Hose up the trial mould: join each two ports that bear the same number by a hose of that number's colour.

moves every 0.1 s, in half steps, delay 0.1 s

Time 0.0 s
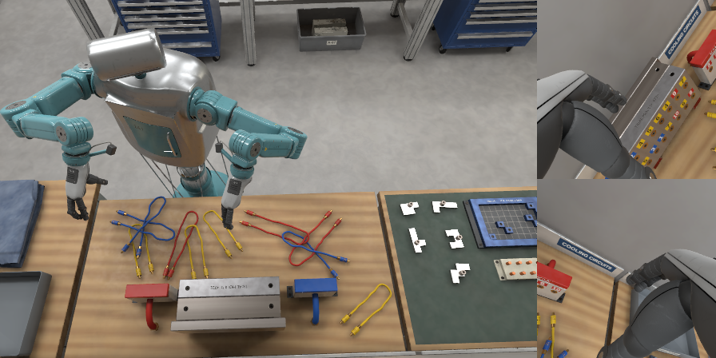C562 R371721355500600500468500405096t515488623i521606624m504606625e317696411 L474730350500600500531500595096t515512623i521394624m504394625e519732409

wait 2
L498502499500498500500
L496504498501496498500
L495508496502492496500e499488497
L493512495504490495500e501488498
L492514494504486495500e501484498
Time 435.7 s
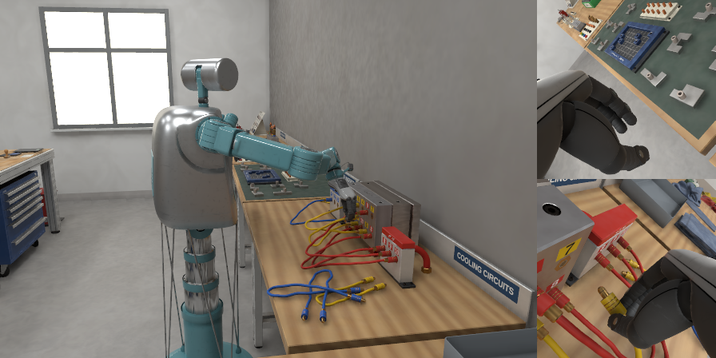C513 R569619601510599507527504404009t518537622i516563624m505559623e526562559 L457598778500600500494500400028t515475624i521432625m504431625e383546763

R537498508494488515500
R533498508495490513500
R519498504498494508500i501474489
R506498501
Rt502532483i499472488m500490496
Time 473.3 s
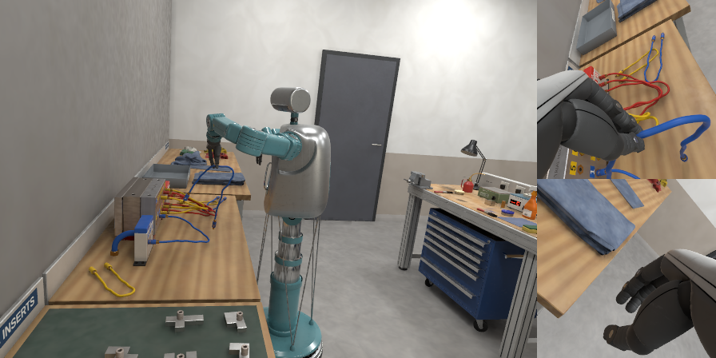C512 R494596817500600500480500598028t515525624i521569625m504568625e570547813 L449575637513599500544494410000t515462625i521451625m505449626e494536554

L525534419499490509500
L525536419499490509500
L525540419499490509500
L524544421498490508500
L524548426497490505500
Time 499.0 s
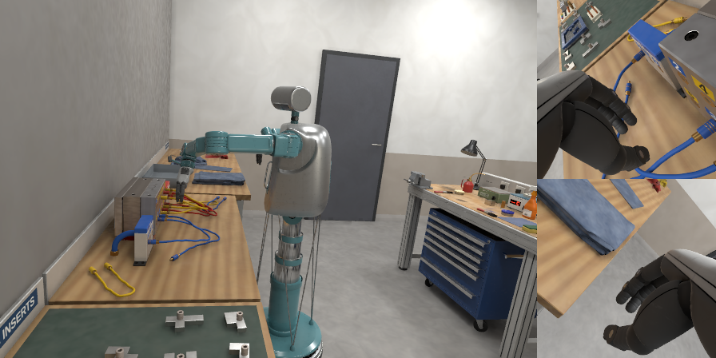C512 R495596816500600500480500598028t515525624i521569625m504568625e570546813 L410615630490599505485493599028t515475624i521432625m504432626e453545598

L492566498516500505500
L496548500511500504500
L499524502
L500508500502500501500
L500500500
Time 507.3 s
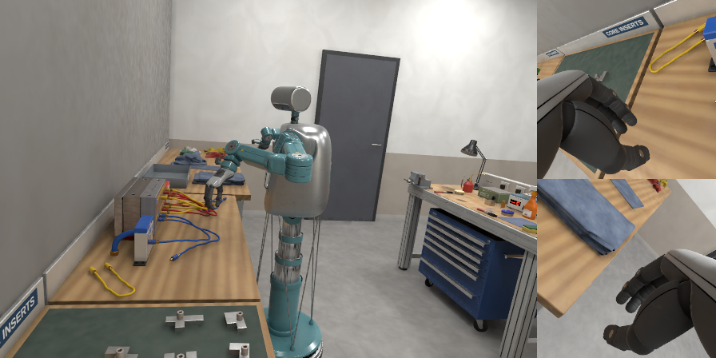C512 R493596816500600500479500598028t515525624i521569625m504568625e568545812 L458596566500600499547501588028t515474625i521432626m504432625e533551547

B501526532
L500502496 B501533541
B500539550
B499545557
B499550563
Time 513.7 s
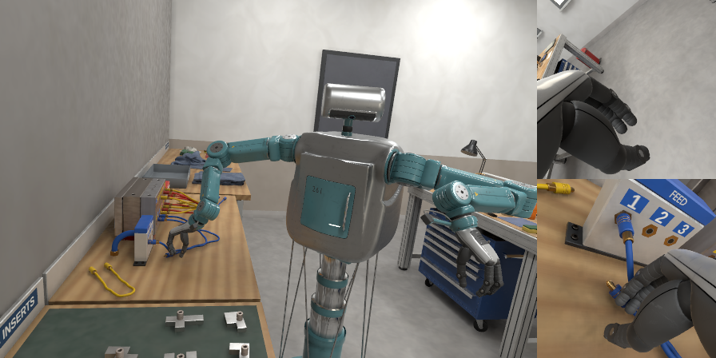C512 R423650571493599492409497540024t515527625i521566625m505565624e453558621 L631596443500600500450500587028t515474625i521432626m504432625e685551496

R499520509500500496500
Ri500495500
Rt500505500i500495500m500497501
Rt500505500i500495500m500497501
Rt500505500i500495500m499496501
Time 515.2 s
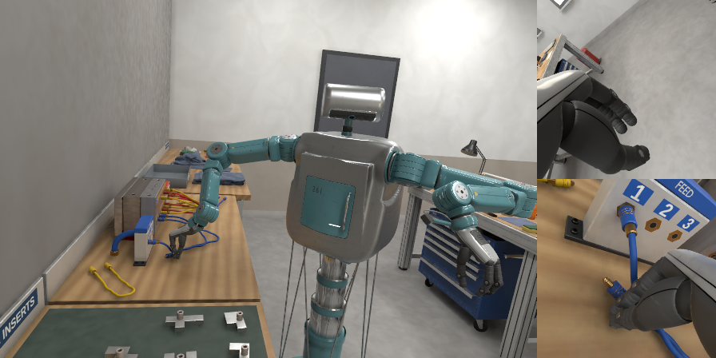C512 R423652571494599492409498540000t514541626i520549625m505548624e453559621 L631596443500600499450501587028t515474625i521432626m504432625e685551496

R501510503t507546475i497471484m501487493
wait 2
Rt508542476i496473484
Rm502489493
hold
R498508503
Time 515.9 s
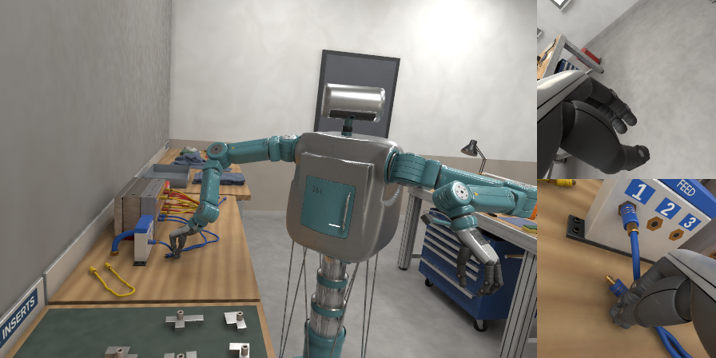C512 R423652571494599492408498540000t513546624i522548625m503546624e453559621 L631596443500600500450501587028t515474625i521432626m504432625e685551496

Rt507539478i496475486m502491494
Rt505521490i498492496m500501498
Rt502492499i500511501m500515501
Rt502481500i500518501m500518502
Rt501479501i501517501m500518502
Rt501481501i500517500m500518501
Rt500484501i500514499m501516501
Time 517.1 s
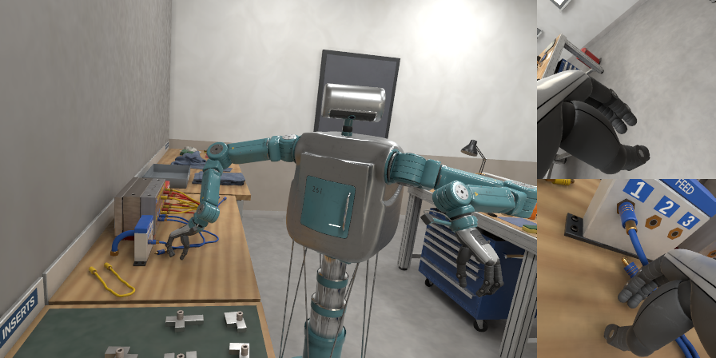C512 R424652572494600492409498541033t515526623i520572624m505576624e454559621 L631596443500600499450501587028t515474625i521432626m504432625e685551496

Rt503533488i500478494m500487498
Rt504533485i500480493m500487497
R501498498t503519490i500489496m500493498
R507476497t501497501i500502501m499505502
R517460491t499473507i500517503m499516503
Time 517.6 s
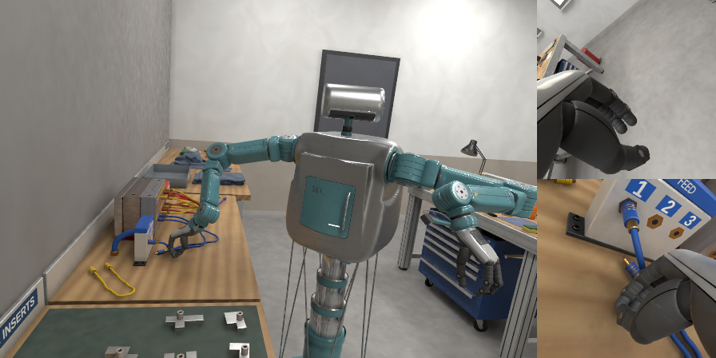C512 R425651572494600492409498540000t516550617i521558622m505562622e453558622 L631596443500600500450501587028t515474625i521432626m504432625e685551496

R533458485t499462508i500524504m499520504
R540452484i501525502m500518502
R527428498i501518500m501513501e500466523
R513414510i500505500m502509500
R505418515i500498500m502507500
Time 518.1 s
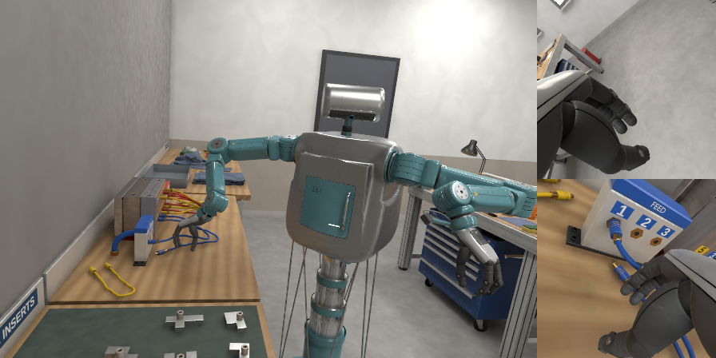C512 R432636570495599491409498541057t515513625i521586625m504583625e454552627 L631596443500600499450501587028t515474625i521432626m504432625e685551496

R503438514
R503468507m500498500
Rm499495500
Rm499495500
Rm499497500
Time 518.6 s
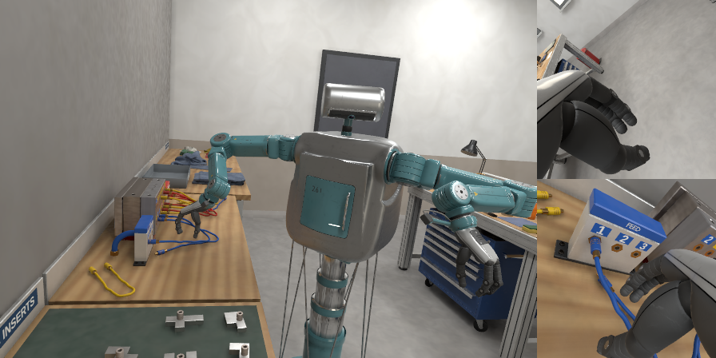C512 R433628572495600492409498540056t515512625i521582625m504584625e455549632 L631596443500600500450501587028t515474625i521432626m504432625e685551496

hold
Rm500499500
hold
R500496500t500501500i500498500m500498500
R500476500t500507500i500492500m500492500
R499452502t500511500i500488500m500488500
R498434503500502500500t500511500i500488500m500488500
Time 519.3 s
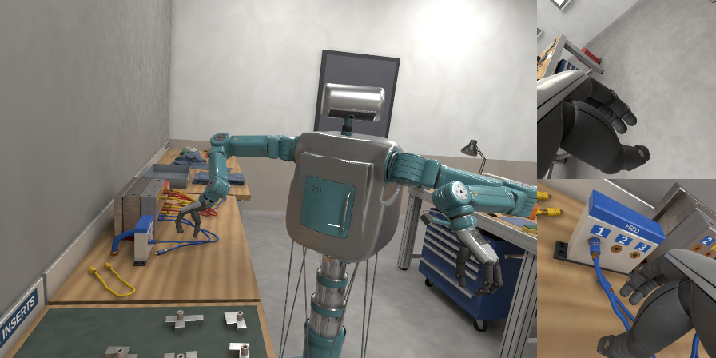C512 R432625572495600492409498540048t515515625i521578625m504578625e455548634 L631596443500600500450501587028t515474625i521432626m504432625e685551496

R494426510501504498500t500510500i500495500m500495500
R479434534504514498500t500504500i500495500m500495500
R463450562508524495500t500504500
R451474581509530493500t500506498i500494499m500496499
R449492584507532492500t500502500i500499500m500499500
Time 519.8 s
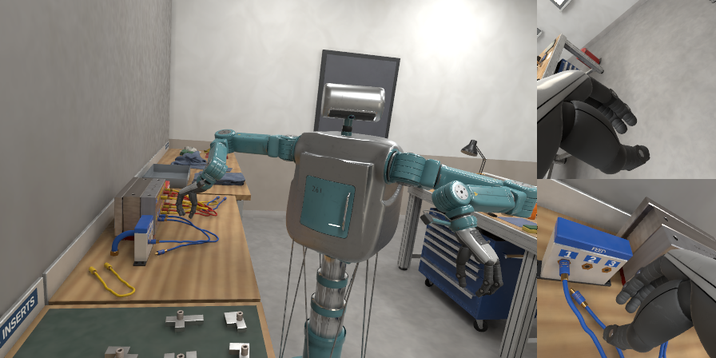C512 R427609582496600496414499551026t515526625i521567625m504567625e459544643 L631596443500600500450501587028t515474625i521432626m504432625e685551496

R458498570506526494500
R470494550505518496500
R485494526504510498500
R495496509
hold
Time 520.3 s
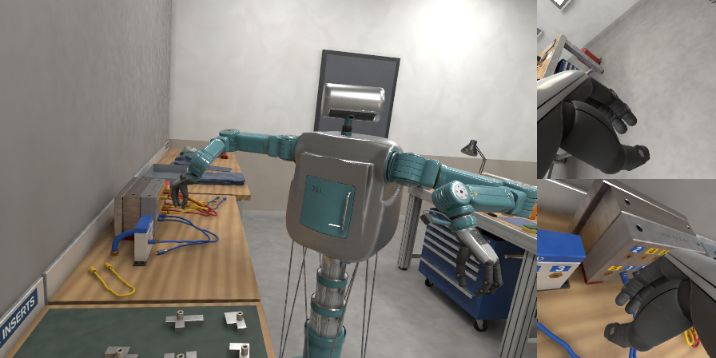C512 R419607596501600500425501566024t515527625i521566625m504567625e461544647 L631596443500600499450501587028t515474625i521432626m504432625e685551496

hold
R500530500
R500562500
R500582500
R500588500
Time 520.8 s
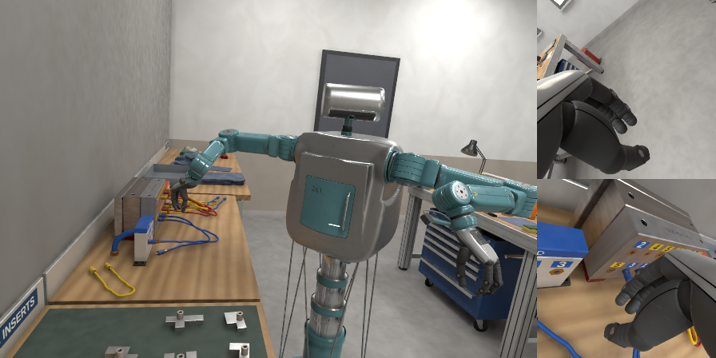C512 R419616596501600500425500566024t515527625i521566625m504567625e460546644 L631596443500600499450501587028t515474625i521432626m504432625e685551496

R500592500e485516467
R500592500e484516465
R500586500e485518463
R502580501
R500564500
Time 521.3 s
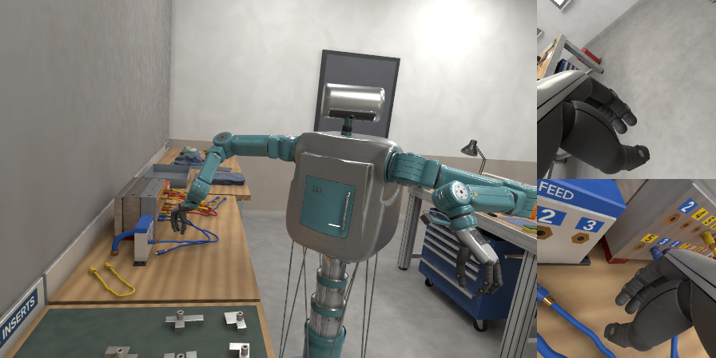C512 R419639596501600500424500566024t515527625i521566625m504567625e456551635 L631596443500600500450501587028t515474625i521432626m504432625e685551496

R500552500
R500544500
R500538500
R500524500
hold
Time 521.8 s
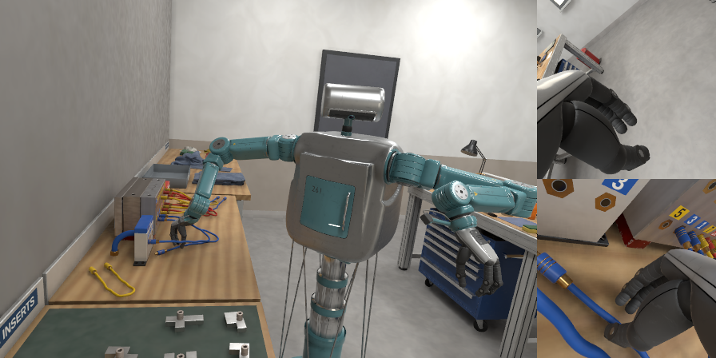C512 R419652595500600500425500566024t515527625i521566625m504567625e455555630 L631596443500600499450501587028t515474625i521432626m504432625e685551496

hold
Rt500503500i500497500m500497500
Rt500506500i500495500m500495500
Rm500495500
Rt500507500i500495500m500495500
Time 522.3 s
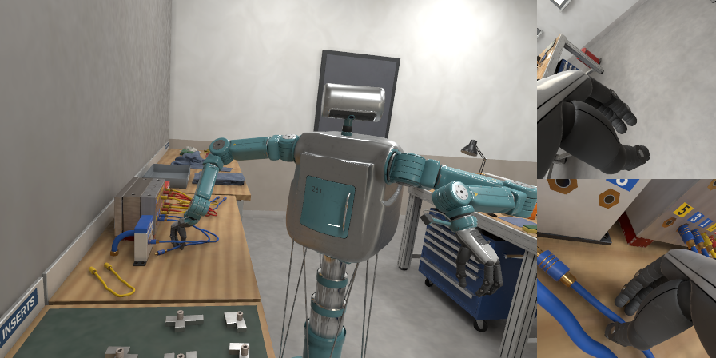C512 R419652595500600499424501565018t515529625i521562625m504562625e455555630 L631596443500600500450501587028t515474625i521432626m504432625e685551496

Rt500508499i500495500m500495500
Rt501510497i500496499m500498499
Rt503525491i499486495m500493497
Rt505534484i499480491m501489495
Rt503525488i499484493m500491496
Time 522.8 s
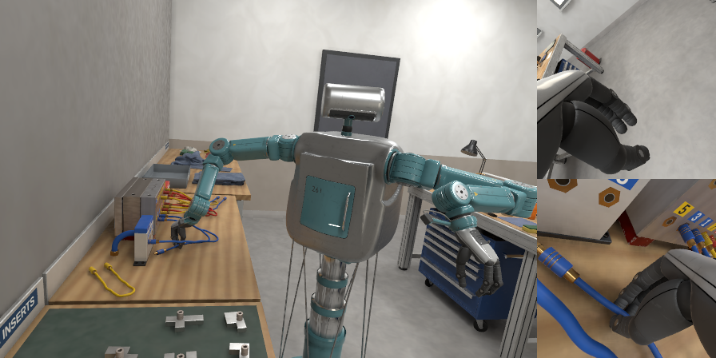C512 R419652596500600500425501566000t515540623i522555624m504556624e455555630 L631596443500600500450501587028t515474625i521432626m504432625e685551496

Rt503523490i498487494m500493497
Rt502521491i495489495m500494497
Rt503518493i497489496m501494498
Rt503516494i498490496m501495498
Rt503513495i499491497
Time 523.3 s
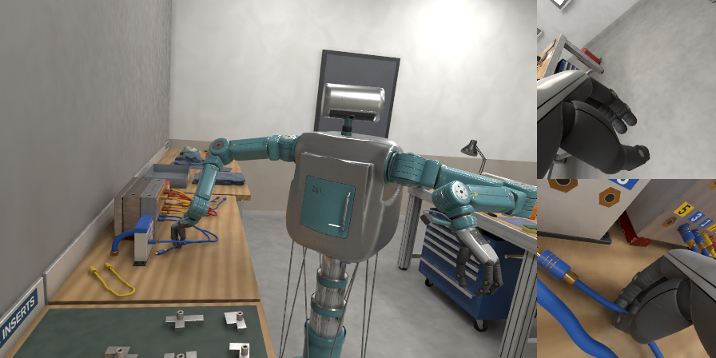C512 R419652595500600500424500566000t514542622i521555624m504557624e455555630 L631596443500600499450501587028t515474625i521432626m504432625e685551496

Rt503511496i499493497m500496498
Rt502508498i499495498m500497499
Rt502507498
R504502505500502500500t502506498i499495499
R520502521500510500500
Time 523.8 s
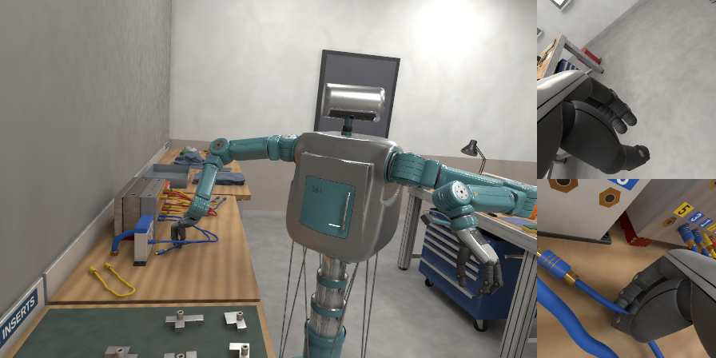C512 R419652596500600500425500566001t514541623i521556625m504557625e455555630 L631596443500600500450501587028t515474625i521432626m504432625e685551496

R538500542500520500500t502506498i500495498m500497499
R549500555501526498500t502505498i500496498
R552500557501526498500t502505499i500497499
R549498551500524500500
R540498543500520500500t502508498i499495499
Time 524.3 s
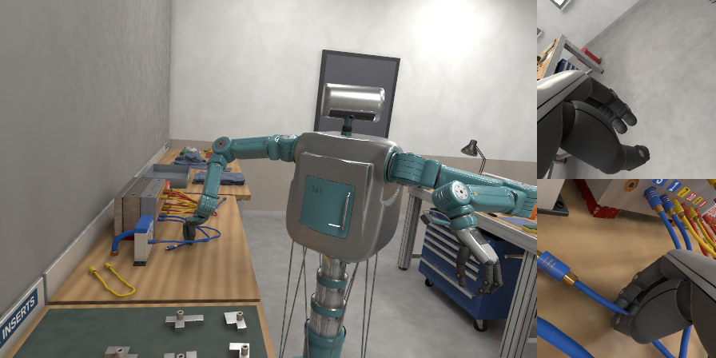C512 R431652608500600500440500580002t514540623i521556625m504557625e458554639 L631596443500600499450501587028t515474625i521432626m504432625e685551496

R522498525500512500500t502507498
R508500510t502506499i500496499
R502500501501502498500t502504499i500497499m500497499
Rt502503499i500498499
Rt501502499
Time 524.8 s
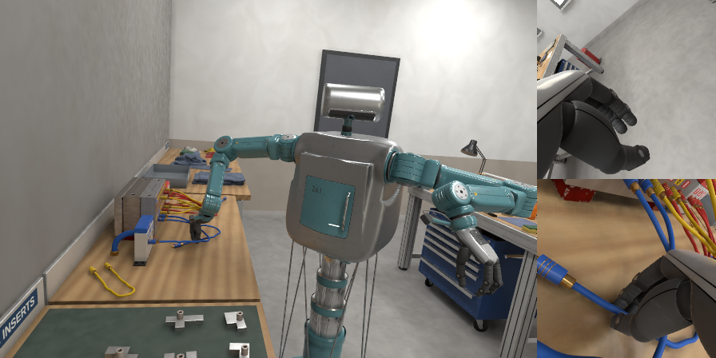C512 R434652611500600500444500583003t514539624i521556625m504558626e459553641 L631596443500600500450501587028t515474625i521432626m504432625e685551496

Ri500498499
Rt501501500i500499500m500498499
hold
Rt501500500i500501500m500499499
Rt501492501i500509501m500507501
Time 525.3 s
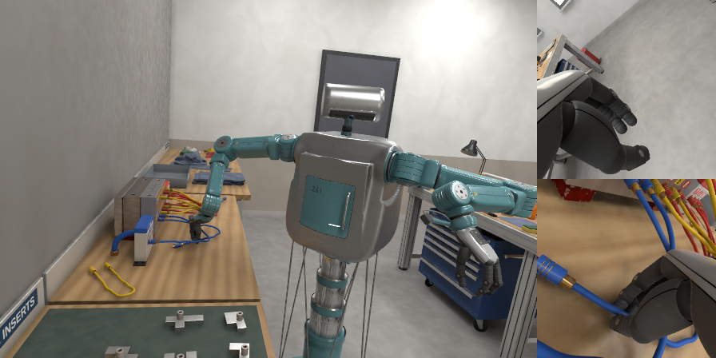C512 R434652611500600500444500583004t514538624i521556625m504558625e459553641 L631596443500600499450501587028t515474625i521432626m504432625e685551496

Rt501481501i500519501m500517501
Rt501478500i500521500m500520500
Ri500516499m500516499
hold
Ri500503500m500503500
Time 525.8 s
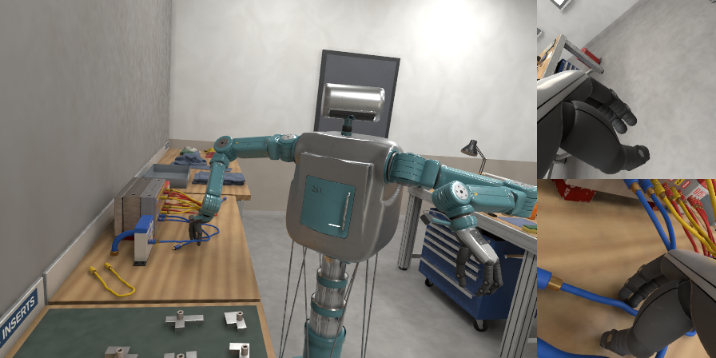C512 R434652611500600500444500583048t515516624i521579625m504579625e459553641 L631596443500600499450501587028t515474625i521432626m504432625e685551496

hold
Rt500499500
Ri500499500
R500500500497500498500
R500496500490500494500
R499492502485500491500
R499490502483500490500
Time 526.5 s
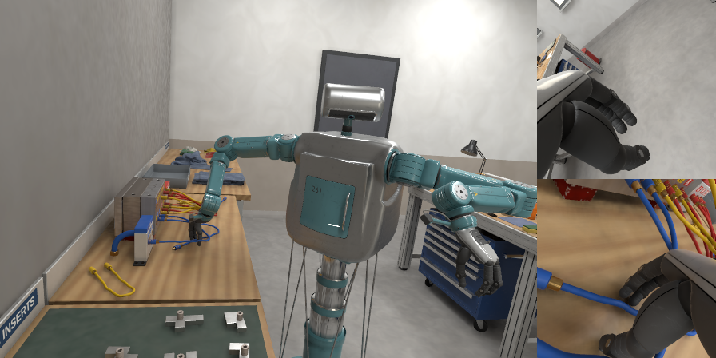C512 R434651611503600495445506583050t515514624i521579625m504580626e460552644 L631596443500600500450501587028t515474625i521432626m504432625e685551496

R497490501482500487500m501499499
R497492501482500487500
R499492502481500489500
R499492502483500490500
R499492502484500488500
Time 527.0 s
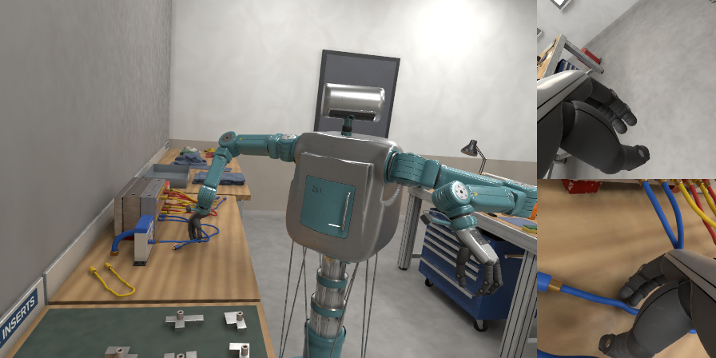C512 R434649611514597479446525581049t515514624i521579625m505579625e464548651 L631596443500600500450501587028t515474625i521432626m504432625e685551496

R499492502482500487500m500501501
R499480502483500490500
R500460500488500493500
R502440501
R500426500m499500500
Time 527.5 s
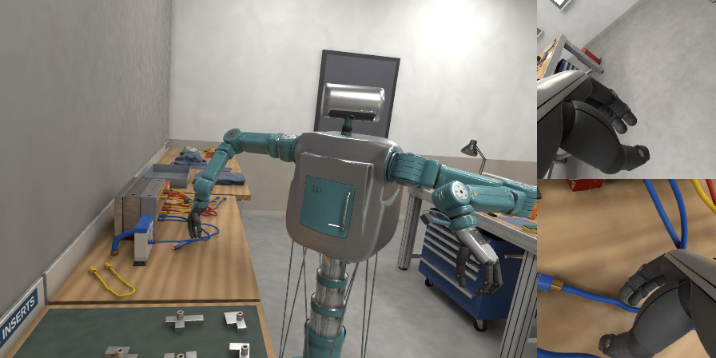C512 R434642610522592467449540576050t515514624i521579625m505579626e469544658 L631596443500600499450501587028t515474625i521432626m504432625e685551496

R500420500e527490533
R500418500e527492528
R500422500e525496524
R501432498
R500452500
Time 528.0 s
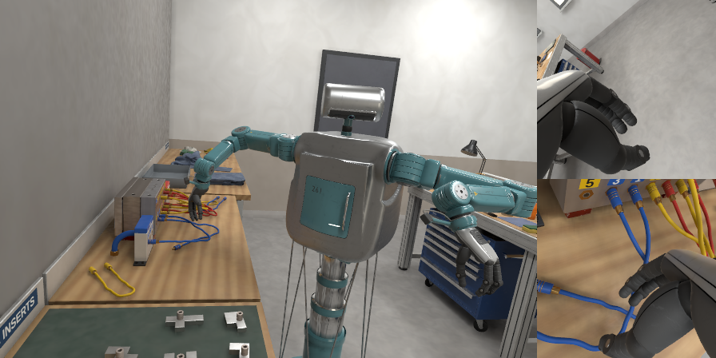C512 R434621611522592467449539576050t515514624i521579625m504579626e476542664 L631596443500600499450501587028t515474625i521432626m504432625e685551496

R500478500
R500496500
hold
hold
hold
R496470495503496502500t500505500i500495500m500494500
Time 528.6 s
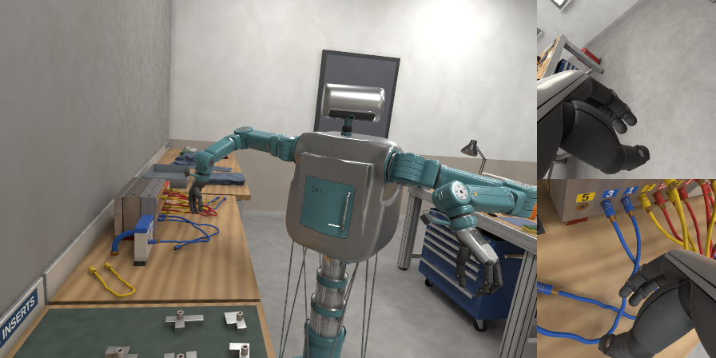C512 R434617610522592467449540576050t515514624i521579625m504579626e477542665 L631596443500600499450501587028t515474625i521432626m504432625e685551496

R488444488508490507500t500511500i500489500m500489500
R479450473515480518500t500505500i500497500m501498500
R469474463522470530500t501518497i499489498m501495498
R463492457525464536500t500501500i500497500m500496500
R465498458522464537500t500502500m500495500
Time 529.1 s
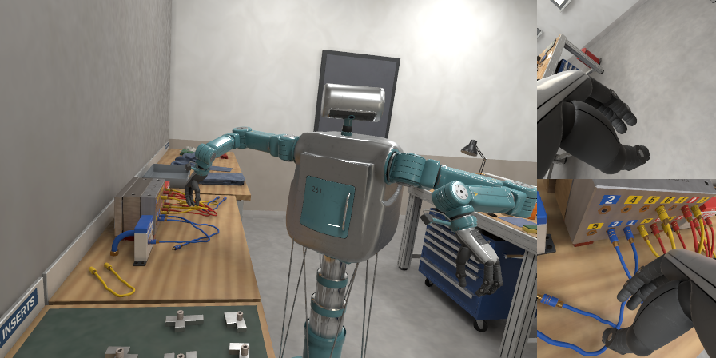C512 R429608605511598482432521570028t515527623i521569625m504572625e471542660 L631596443500600499450501587028t515474625i521432626m504432625e685551496

R472498465515470530500t501509498i500493498m500495499
R481496477510478522500t500499501i500500501m500499500
R488498488t500506499i500495499m500497499
R496500495502496504500t499494502i500504501m500501501
hold
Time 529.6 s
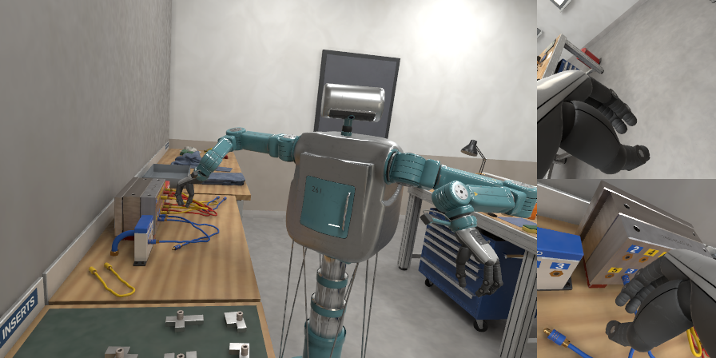C512 R422607599494600493417499556020t515530623i521565625m504567625e468543656 L631596443500600499450501587028t515474625i521432626m504432625e685551496

Rt500495501
Rm500501500
hold
R500514500
R500540496497500501500
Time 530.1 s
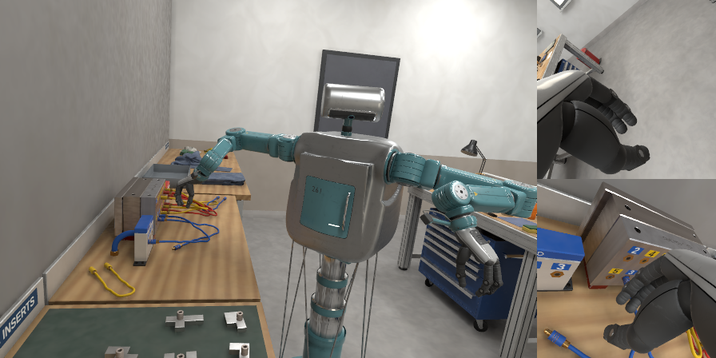C512 R422608599494600494417498555027t515525624i521568625m504568625e468543656 L631596443500600499450501587028t515474625i521432626m504432625e685551496

R499564495
R497574493
R497576493
R497576493
R496576495
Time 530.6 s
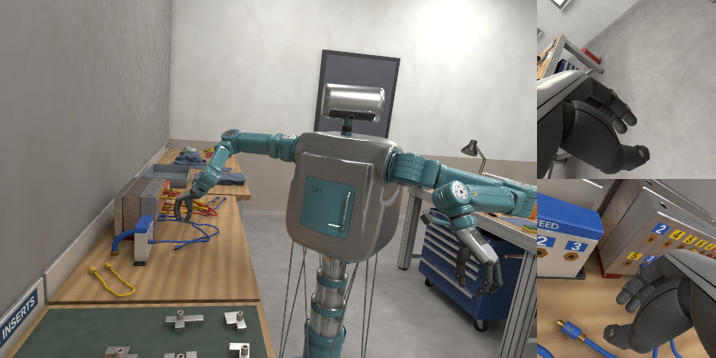C512 R422627597494600493417499555027t515525624i521568625m504568625e463547650 L631596443500600500450501587028t515474625i521432626m504432625e685551496

R494574494
R494574494e481520463
R494576494
R494568494
R498560496
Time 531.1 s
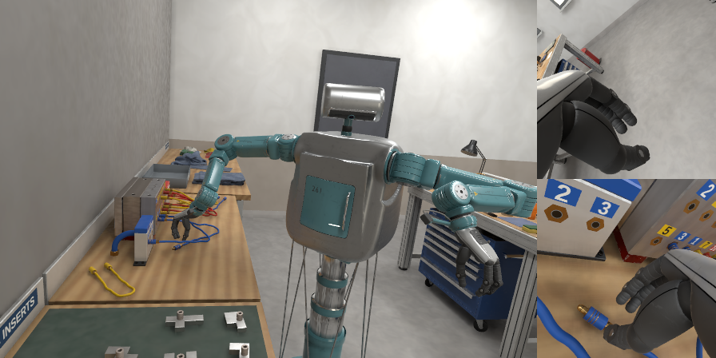C512 R420647596494600493417499555027t515525624i521568625m504568625e458553640 L631596443500600499450501587028t515474625i521432626m504432625e685551496

R498540496
R499520497
R500504500
hold
Rt500505500i500496500m500496500
hold
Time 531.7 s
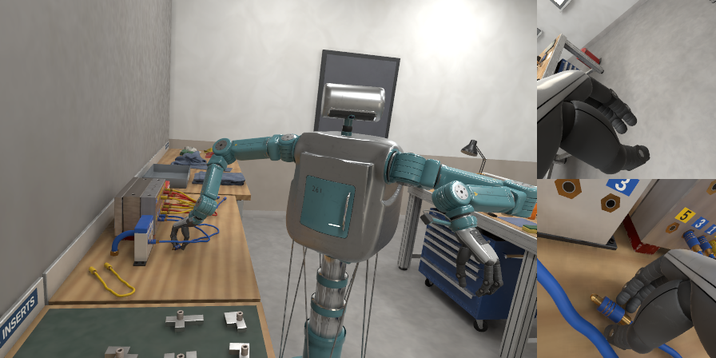C512 R420652595493600493417499555027t515526625i521568625m504568625e458556637 L631596443500600499450501587028t515474625i521432626m504432625e685551496

R500504500t500506500i500495500
Rt500505500i500495500m500496500
Rt500505500i500495500m500496501
Rt500506499i500495500m500496500
Rt500507499i500495500m500496500
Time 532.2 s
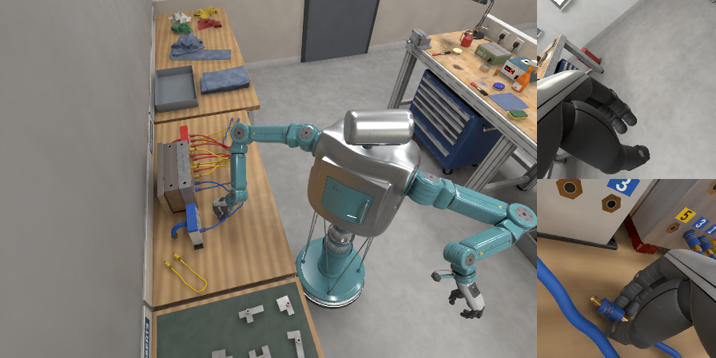C549 R433819464494599492412499548015t515530625i521561626m504561625e467724509 L656764330500600500443501582028t515474625i521432626m504432625e705719387

Rt500502499i500500499m500495500
Ri500500499
Rt501503499i500497499m500501500
Rt502518495i499487497m500497499
Rt504532487i499478492m500493496
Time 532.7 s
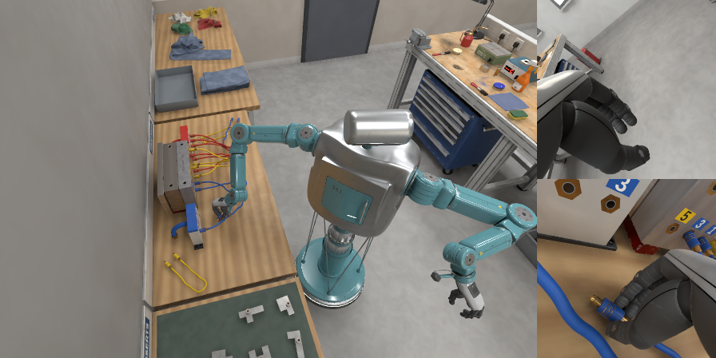C549 R433819464494600492412499548013t515531624i521559626m504559625e467724509 L656764330500600500443501582028t515474625i521432626m504432625e705719387

Rt506541479i498473487m500488494
Ri498473486
R502504501m501488494
R502504501500500500500m501487494
R502506501t506540479i498472486
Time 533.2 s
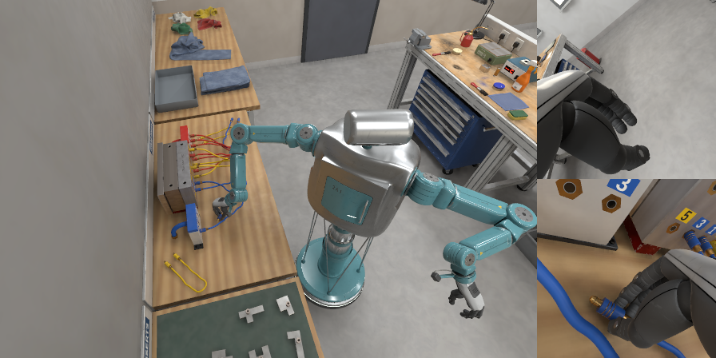C549 R433820464494599492412498548010t514534624i521559626m504558624e467724509 L656764330500600500443501582028t515474625i521432626m504432625e705719387

R502508501
hold
hold
R502488501
R502464501
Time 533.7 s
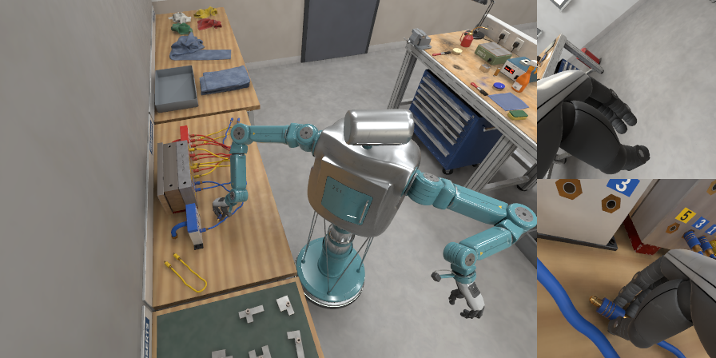C549 R433819464494599492412499548010t514534624i522559626m503558625e467723509 L656764330500600500443501582028t515474625i521432626m504432625e705719387

R499444502
R502436501
R500422500500502500500
R498414499498508499500
R496424495498524499500
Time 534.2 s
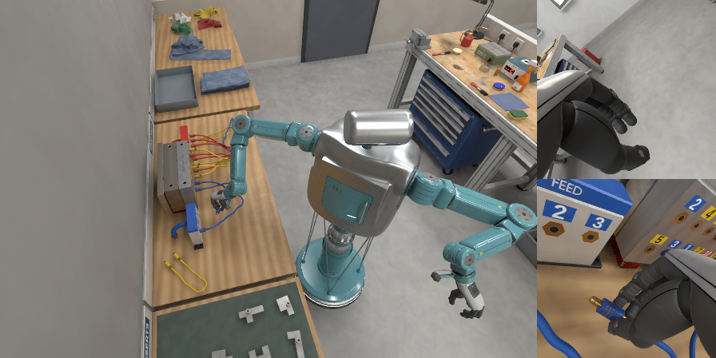C549 R433801464494599491414499551010t514534624i522559626m503558625e469717517 L656763330500600500443501582028t515474625i521432626m504432625e705719387

R497442490500538497500
R497464488500548497500
R495480489500550497500
R495492489498550499500
R495496489498550499500e486504455
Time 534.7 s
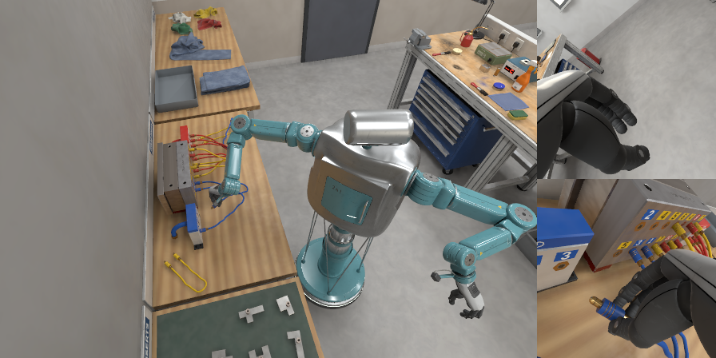C549 R432792461492599493441501581010t514534624i522559626m503559625e467717510 L656763330500600500443501582028t515474625i521432626m504432625e705719387

R495502489498550499500e487504453
R494510488498548499500e490510456
R494528491498540499500e492516457
R493544493500532500500e495518459
R492550494500522500500
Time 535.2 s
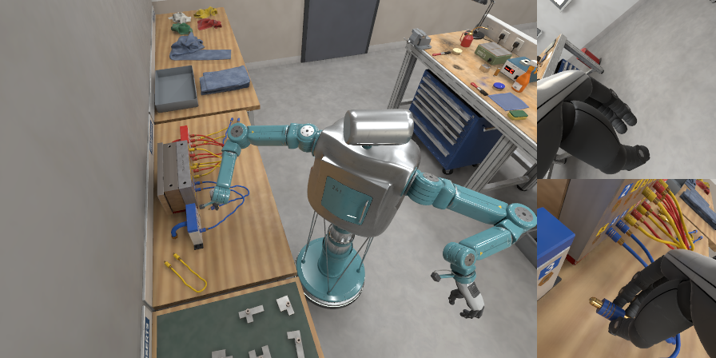C549 R430797459491599494477503597010t513534624i522558626m503559625e464720498 L656764330500600500443501582028t515474625i521432626m504432625e705719387

R494546498500512500500
R497528500
hold
hold
R500500500500502500500
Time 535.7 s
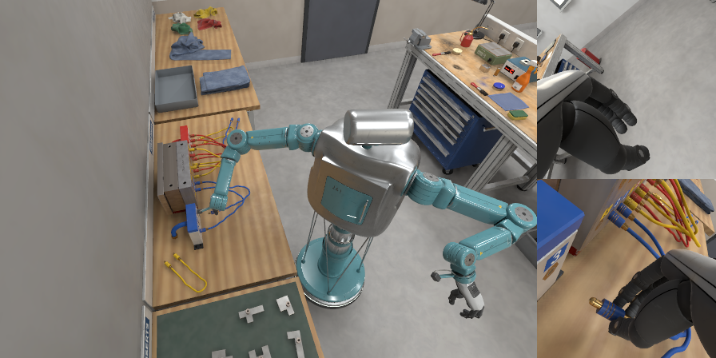C549 R429803459490599495482503598010t513534624i522558626m503559625e464723495 L656763330500600500443501582028t515474625i521432626m504432625e705719387

hold
hold
R481498496500504497500
R460498491500508497500
R452498488500510497500
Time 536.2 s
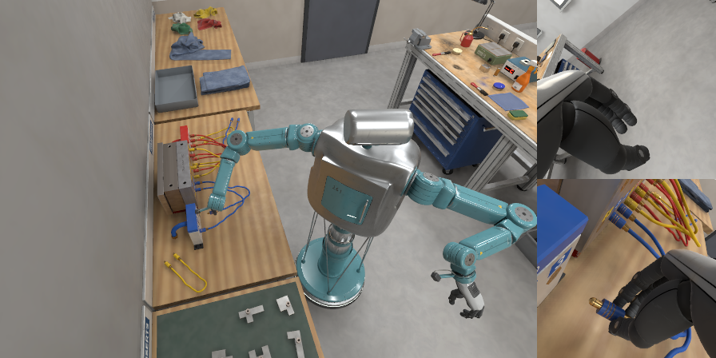C549 R425803458491599495485504599010t513534624i522558626m503559625e464724492 L656763330500600499443501582028t515474625i521432626m504432625e705719387

R455498487500508497500
R465498490500506497500
R476498492
R482500494
R482498494
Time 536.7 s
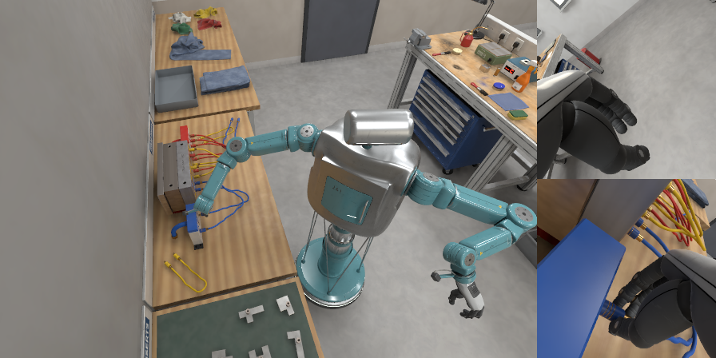C549 R417803456493600495490504599010t513534624i522558626m503559625e464726484 L656763330500600500443501582028t515474625i521432626m504432625e705719387

R482498494500504503500
R480498493500506503500
R485500494499504502500
hold
hold
